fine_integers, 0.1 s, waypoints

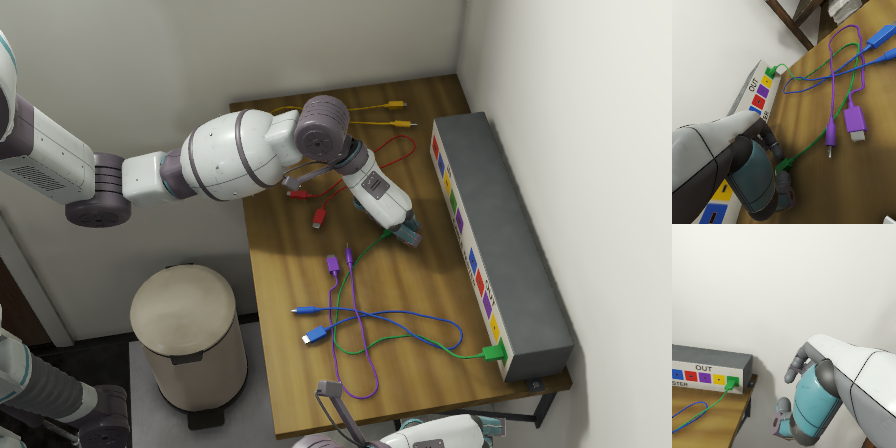R 643 -256 153, 34 40 -85, 94 -21 28, 14, tips 24 34 133, 26 83 136, 9 54 93. L 667 186 2, 28 14 -95, -59 81 -5, 10, tips 24 -38 133, 26 -82 135, 8 -54 92. Base. Camera 418 -640 1205, 10 58 -81, 98 -18 -1
64276,-25573,15304,-22309,-19266,-8231,1405,2419,3394,13344,2595,8259,13556,867,5420,9273,66674,18592,154,-8834,26822,720,1026,2402,-3767,13268,2571,-8219,13488,818,-5446,9174,0,0,0

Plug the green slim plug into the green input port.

64235,-25591,15294,-22321,-19215,-8229,1533,2409,3369,13366,2552,8204,13543,868,5422,9285,66037,18221,406,-8503,25460,1242,269,2463,-4304,13139,2674,-7710,13332,823,-5436,8651,-71,14,-3
